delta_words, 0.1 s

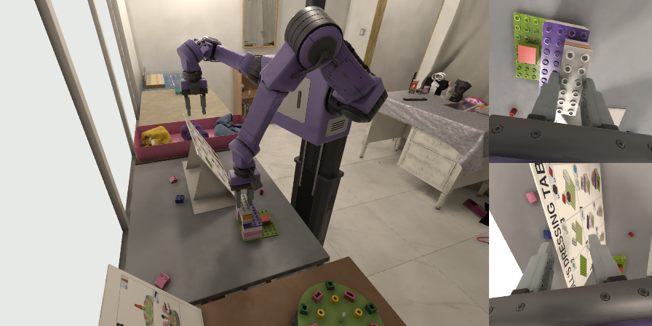R -190 324 910, 0 100 0, 95 0 30, 47. L -1 542 623, -1 100 0, -97 -1 -24, 31. Base. Camera 667, 0 53 85, 100 0 0

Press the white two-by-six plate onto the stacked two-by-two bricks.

R left 2 down 1 near 1 tipaway 0 L down 15 tipaway 0 close 30 B500500500
